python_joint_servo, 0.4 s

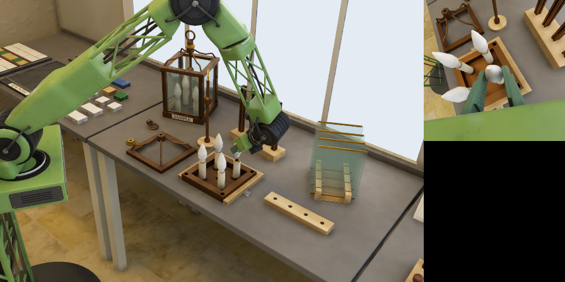R joints 15 48 107 42 60 -156, 768 -50 128, -20 66 -73, 96 29 0, 31. Torso joints 678. Base. Camera 258 -1290 1029, 27 80 -54, 95 -31 2
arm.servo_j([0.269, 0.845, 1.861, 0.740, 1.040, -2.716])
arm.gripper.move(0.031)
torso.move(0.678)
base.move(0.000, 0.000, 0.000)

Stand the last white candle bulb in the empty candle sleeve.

arm.servo_j([0.270, 0.858, 1.863, 0.746, 1.029, -2.727])
arm.gripper.move(0.028)
